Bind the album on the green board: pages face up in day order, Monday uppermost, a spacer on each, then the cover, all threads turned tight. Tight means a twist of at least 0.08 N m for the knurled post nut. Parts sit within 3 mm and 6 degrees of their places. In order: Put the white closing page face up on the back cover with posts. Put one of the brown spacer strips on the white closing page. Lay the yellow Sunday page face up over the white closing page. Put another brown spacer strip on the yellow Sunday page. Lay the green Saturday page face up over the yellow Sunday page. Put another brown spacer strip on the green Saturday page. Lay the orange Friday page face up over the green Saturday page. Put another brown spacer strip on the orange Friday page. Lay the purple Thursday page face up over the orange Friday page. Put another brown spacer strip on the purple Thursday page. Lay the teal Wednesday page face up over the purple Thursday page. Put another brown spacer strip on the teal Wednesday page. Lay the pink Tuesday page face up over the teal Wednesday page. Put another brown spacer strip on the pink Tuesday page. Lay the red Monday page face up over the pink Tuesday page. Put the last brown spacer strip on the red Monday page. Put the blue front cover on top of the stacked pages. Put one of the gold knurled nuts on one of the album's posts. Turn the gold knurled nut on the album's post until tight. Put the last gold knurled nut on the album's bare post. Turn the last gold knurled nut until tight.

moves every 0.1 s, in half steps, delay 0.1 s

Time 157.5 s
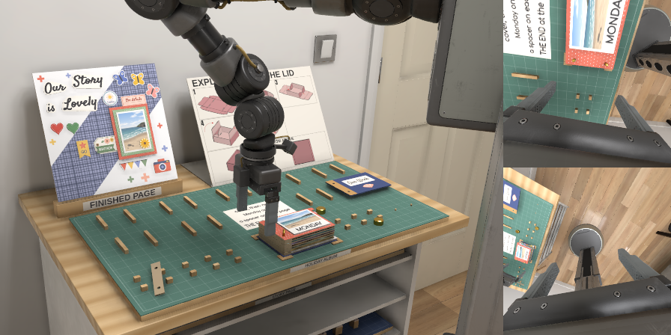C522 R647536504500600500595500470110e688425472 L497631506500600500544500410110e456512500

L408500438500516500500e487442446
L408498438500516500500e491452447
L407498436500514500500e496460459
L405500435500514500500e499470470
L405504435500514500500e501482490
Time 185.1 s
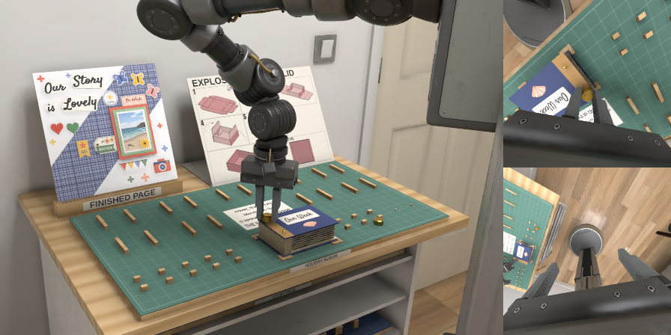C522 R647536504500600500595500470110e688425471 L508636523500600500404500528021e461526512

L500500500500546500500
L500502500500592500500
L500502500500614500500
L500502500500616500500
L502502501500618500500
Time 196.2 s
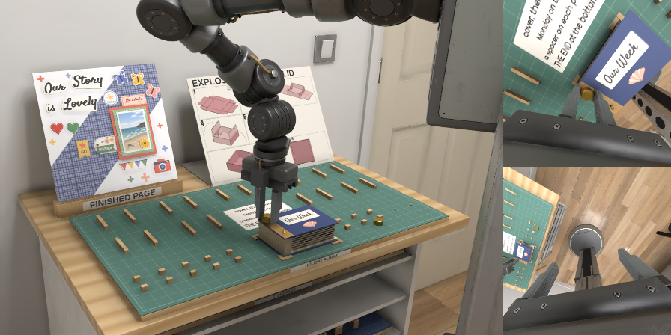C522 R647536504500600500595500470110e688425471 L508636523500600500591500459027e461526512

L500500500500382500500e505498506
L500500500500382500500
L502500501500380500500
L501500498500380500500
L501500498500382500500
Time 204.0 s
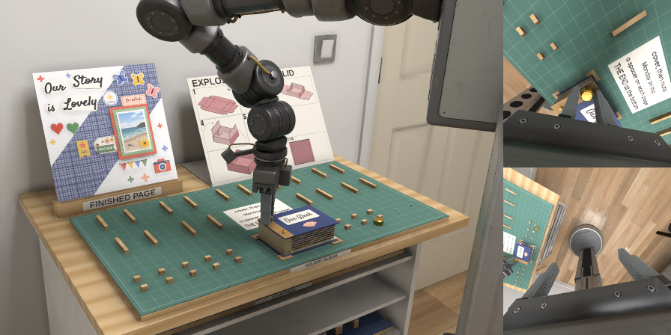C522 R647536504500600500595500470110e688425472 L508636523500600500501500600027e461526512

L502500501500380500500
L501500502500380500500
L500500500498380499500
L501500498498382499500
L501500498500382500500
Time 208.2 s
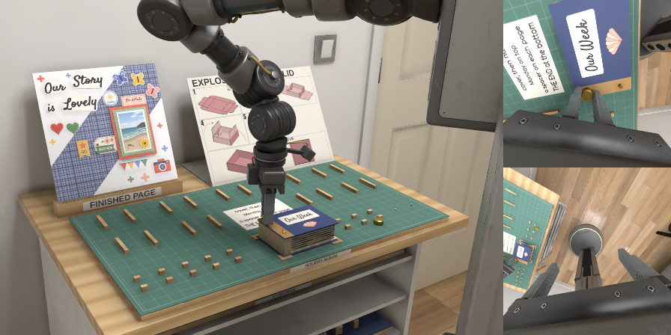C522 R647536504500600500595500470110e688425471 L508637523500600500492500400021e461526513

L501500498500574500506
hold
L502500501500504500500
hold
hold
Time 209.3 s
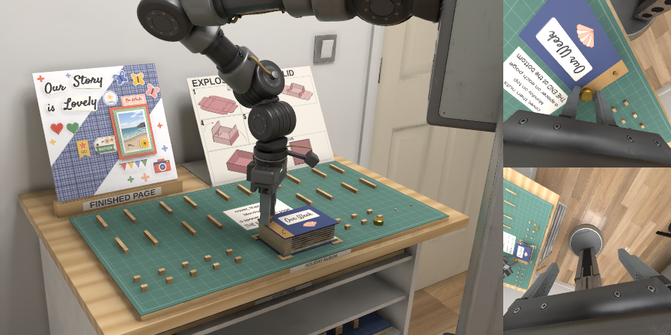C522 R647536504500600500595500470110e688425471 L508636523500600500489500401027e461526512

L500500500500380500500
L500500500500380500500e501496504
L500500500500382500500
L500498500500380500500
L501500498500380500500
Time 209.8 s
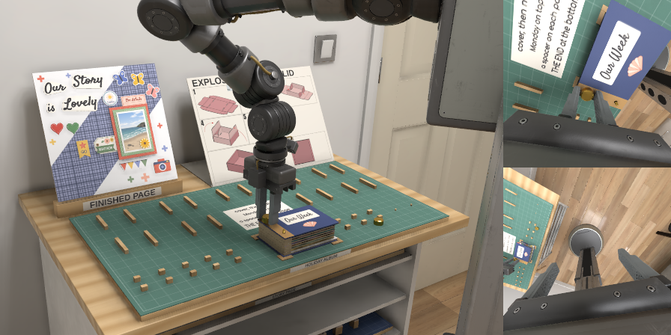C522 R647536504500600500595500470110e688425471 L508637523500600500581500441027e461526513

L501500498500382500500
L500500500500382500500
L500500500500382500500
L500500500500380500500
L502498501500380500500
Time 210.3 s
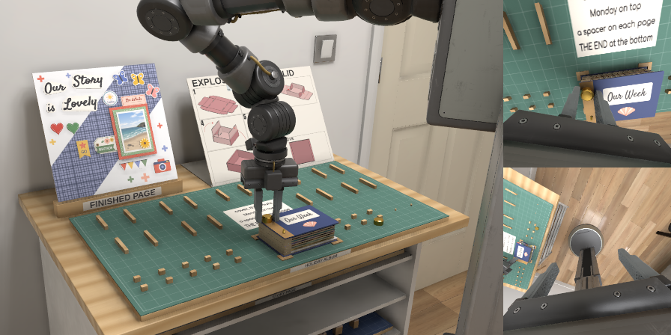C522 R647536504500600500595500470110e688425471 L508637523500600500592500540027e461526512

L500498500500380500500
L500500500500382500500
L500500500500382500500
L500500500500380500500
L501500498498380499500
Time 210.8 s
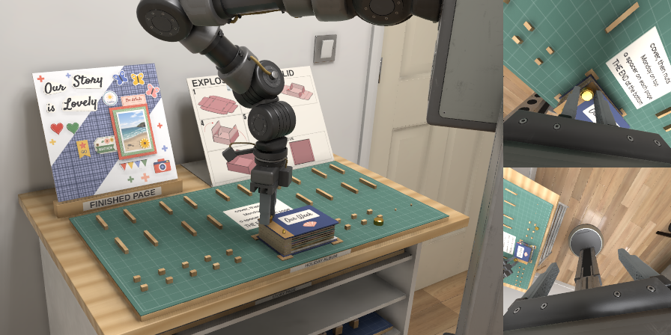C522 R647536504500600500595500470110e688425471 L508636523500600500512500599027e461526512

L500500500498380499500
L500500500500382500500e503498505
L500500500500382500500
L502498501500380500500
L501498498500382500500
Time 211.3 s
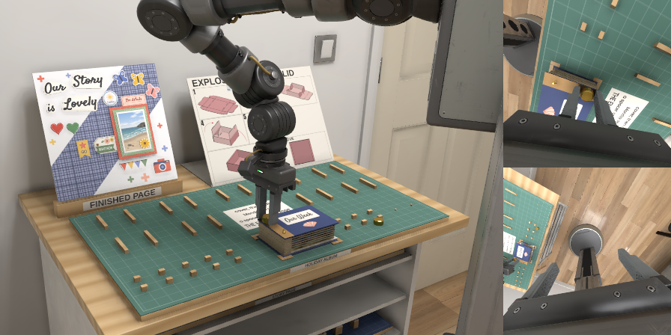C522 R647536504500600500595500470110e688425471 L508637523500600500419500559027e461526512

L501500498500382500500
L500500500500388500500
L500500500500428500500
L500500500500470500500
hold
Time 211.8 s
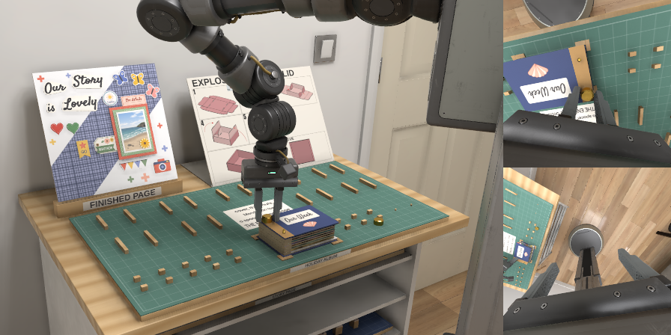C522 R647536504500600500595500470110e688425471 L508637523500600500402500480027e461526512

L500500500500500500485
hold
hold
hold
hold
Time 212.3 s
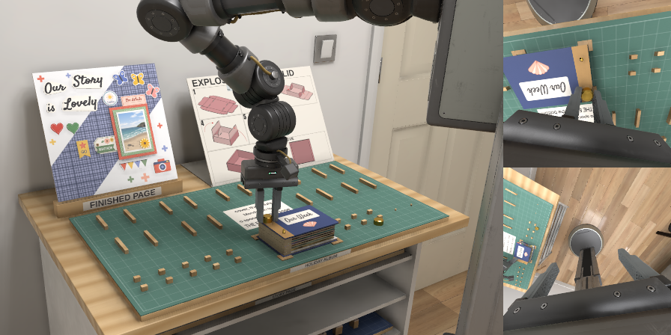C522 R647536504500600500595500470110e688425471 L508637523500600500402500479021e461526512

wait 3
L500500500500546500500
L500500500500592500500
L500500500500618500500
L500500500500620500500
L500500500500618500500
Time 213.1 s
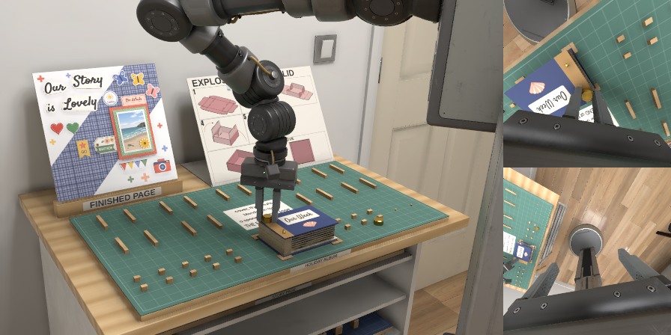C522 R647536504500600500595500470110e688425471 L508637523500600500408500540021e461526512

L500500500500620500500
L500500500500618500500
L502500501500620500500
L502500501500620500500e503496509
L502500501500618500500
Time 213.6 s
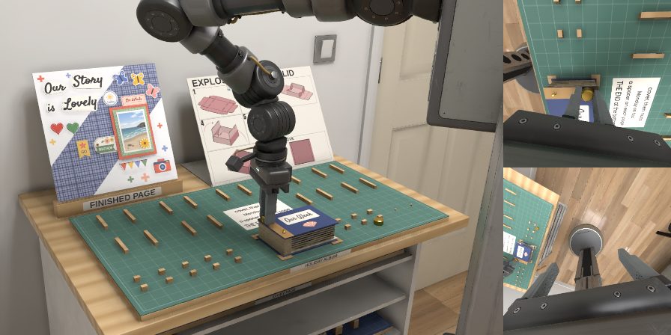C522 R647536504500600500595500470110e688425471 L508637523500600500489500599021e461526513

L502500501500618500500
L501500498500618500500
L501500498500620500500
L501500498500618500500
L501500498500620500500
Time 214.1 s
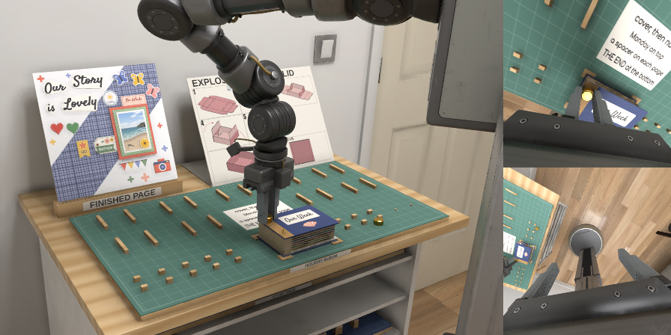C522 R647536504500600500595500470110e688425471 L508637523500600500580500560021e461526513

L501500498500620500500
L501500498500620500500
L501500498500618500500
L501500498500620500500
L501500498500618500500
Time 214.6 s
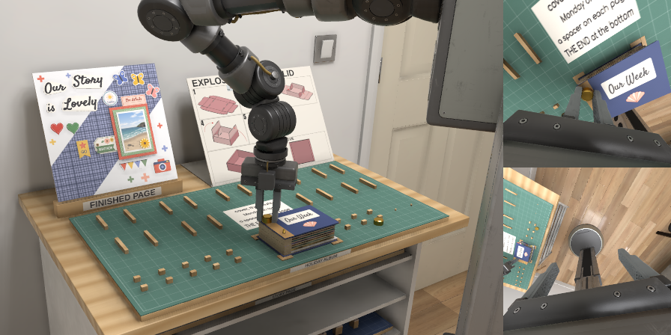C522 R647536504500600500595500470110e688425471 L508637523500600500592500462021e461526513

L501500498500620500500
L501500498500620500500
L500500500500620500500
L500500500500618500500
L500500500500604500500
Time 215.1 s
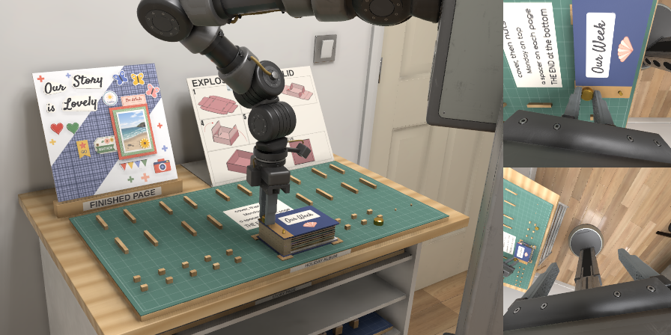C522 R647536504500600500595500470110e688425471 L508637523500600500514500401022e461526512

L500500500500588500500
L501500498500566500500
L500500500500548500510
L500500500498528499506
hold
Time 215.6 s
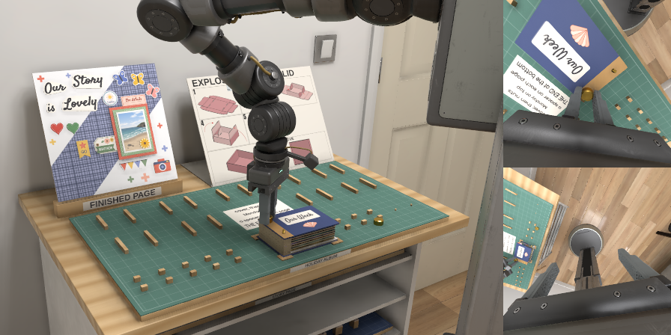C522 R647536504500600500595500470110e688425471 L508637523500600500453500411025e461526512

L500500500500502500500
hold
hold
hold
hold
L502486499
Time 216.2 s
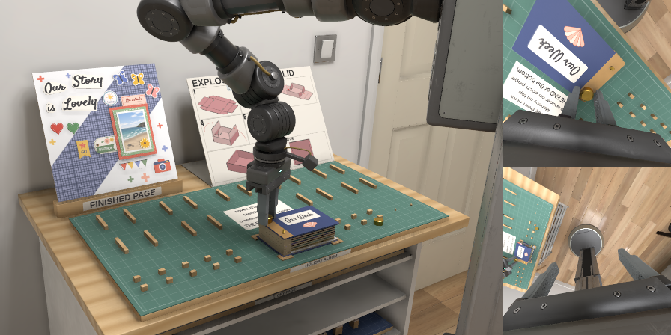C522 R647536504500600500595500470110e688425471 L508637523500600500451500413027e461526512

L504472501
L519464508500490500500
L538466514500478500511e513506525
L562478523500468500500e529528549
L577492530500462500500e545546566
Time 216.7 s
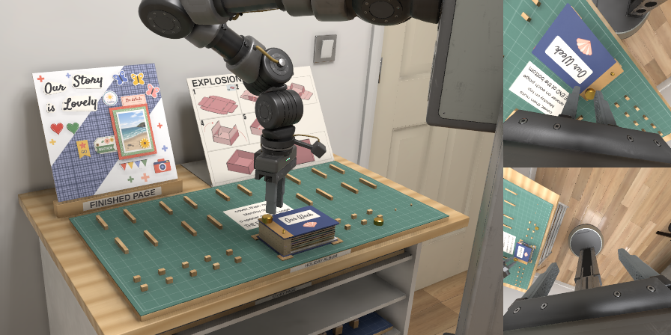C522 R647536504500600500595500470110e688425471 L515630525500600500463500407030e463527516

L584500532500458500500
L584500532499458502500
L582500531499460502500
L585500530500460500500
L583500530500458500500e580524575
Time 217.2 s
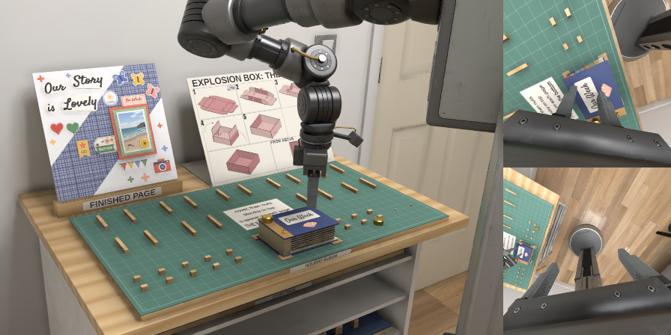C522 R647536504500600500595500470110e688425471 L536630533500600500498500400038e480540535

L585500530500458500500e589508579
L585500530500458500500e593492581
L583500530500460500500e595488573
L582500531500460500500e595482567
L583504530500460500500e594490554
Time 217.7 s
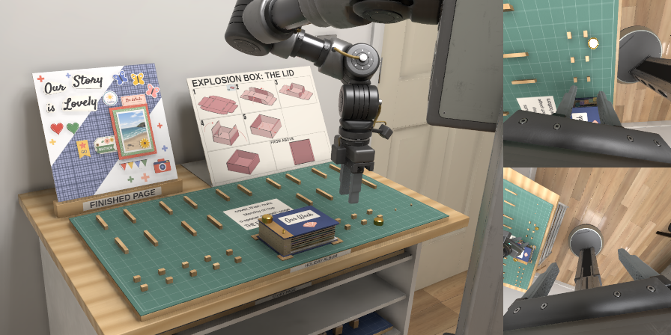C522 R647536504500600500595500470110e688426471 L558630541500600500533500406038e503539554

L581512529500458500500e586504539
L573524527500460500500
L550532520500470500500
L528532511500478500500
L511526504500486500500
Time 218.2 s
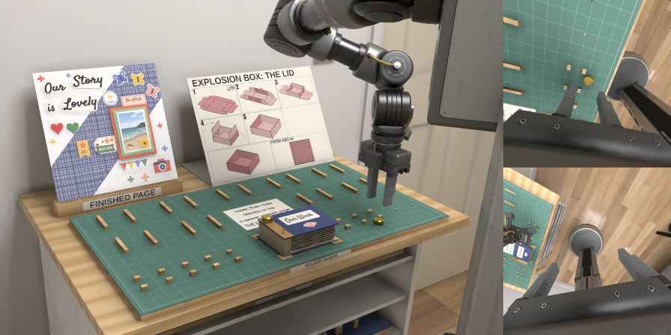C522 R647536504500600500595500470110e688425472 L573636546500600500560500420038e519542559

L502518499
hold
hold
hold
L500510500
